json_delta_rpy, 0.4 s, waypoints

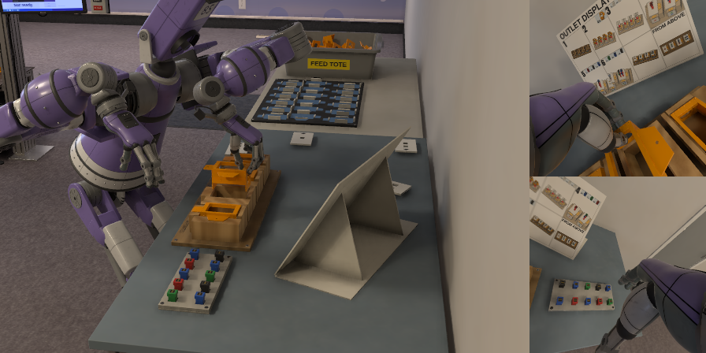R 432 -360 248, 0 0 -100, 100 0 0, 96, tips 15 -12 123, 21 106 124, 4 106 125, -13 107 122. L 410 6 139, -2 0 -100, -90 -44 2, 6, tips 15 -36 124, 24 -57 125, 6 -56 125, -10 -43 56. Base. Camera 1564 -1265 843, -60 70 -39, 76 65 0

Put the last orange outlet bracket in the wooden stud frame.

{"right": {"position": {"x": -0.3, "y": -0.4, "z": -0.1}, "thumb": {"thumb_x": -0.1, "thumb_y": 0.1, "thumb_z": 0.0}, "index": {"index_x": 0.0, "index_y": -0.1, "index_z": 0.0}, "middle": {"middle_x": 0.0, "middle_y": -0.1, "middle_z": 0.0}, "ring": {"ring_x": 0.0, "ring_y": -0.2, "ring_z": 0.1}}, "left": {"position": {"x": -0.5, "y": -0.9, "z": -6.7}, "rotation": {"roll": -0.3, "pitch": 1.1, "yaw": 1.4}, "grip": 0.00, "thumb": {"thumb_x": 0.3, "thumb_y": -17.0, "thumb_z": -6.0}, "index": {"index_x": -1.8, "index_y": 8.1, "index_z": -2.8}, "middle": {"middle_x": -0.4, "middle_y": 8.7, "middle_z": -4.3}, "ring": {"ring_x": 0.0, "ring_y": -0.1, "ring_z": 0.0}}, "base": {"forward": 0.0, "left": -0.1, "turn_left": 0.0}}
